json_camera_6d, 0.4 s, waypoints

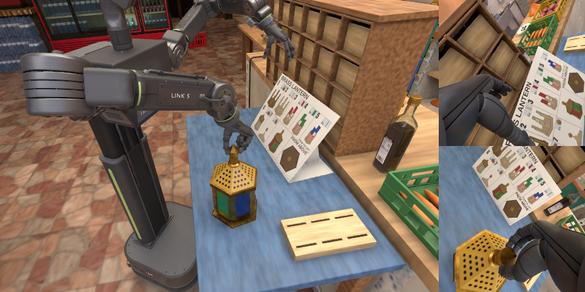R 41 11 694, -13 86 49, 83 -18 53, 27, tips 12 19 105, 20 59 105, 5 58 105, -8 34 48, -18 34 44. L 222 -342 927, 6 80 60, -92 -20 35, 81, tips 13 10 103, 18 -89 104, 3 -90 105, -11 -90 102, -24 -88 86. Base. Camera 683, -6 -80 -60
{"right": {"position": [0.041, 0.011, 0.694], "rotation": [-0.547, -0.475, 0.689, 0.828, -0.183, 0.530], "gripper": 0.027, "thumb": [0.012, 0.019, 0.105], "index": [0.020, 0.059, 0.105], "middle": [0.005, 0.058, 0.105], "ring": [-0.008, 0.034, 0.048], "little": [-0.018, 0.034, 0.044]}, "left": {"position": [0.222, -0.342, 0.927], "rotation": [-0.398, 0.569, -0.719, -0.916, -0.198, 0.350], "gripper": 0.081, "thumb": [0.013, 0.010, 0.103], "index": [0.018, -0.089, 0.104], "middle": [0.003, -0.090, 0.105], "ring": [-0.011, -0.090, 0.102], "little": [-0.024, -0.088, 0.086]}, "base": [0.000, 0.000, 0.000]}

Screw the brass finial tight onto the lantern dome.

{"right": {"position": [0.041, 0.010, 0.694], "rotation": [-0.402, -0.530, 0.747, 0.904, -0.101, 0.415], "gripper": 0.011, "thumb": [0.016, 0.042, 0.097], "index": [0.019, 0.048, 0.102], "middle": [0.005, 0.050, 0.102], "ring": [-0.009, 0.035, 0.048], "little": [-0.018, 0.035, 0.043]}, "left": {"position": [0.222, -0.342, 0.927], "rotation": [-0.398, 0.568, -0.720, -0.916, -0.197, 0.350], "gripper": 0.081, "thumb": [0.013, 0.010, 0.103], "index": [0.018, -0.089, 0.104], "middle": [0.003, -0.090, 0.105], "ring": [-0.011, -0.090, 0.102], "little": [-0.024, -0.088, 0.086]}, "base": [0.000, 0.000, 0.000]}
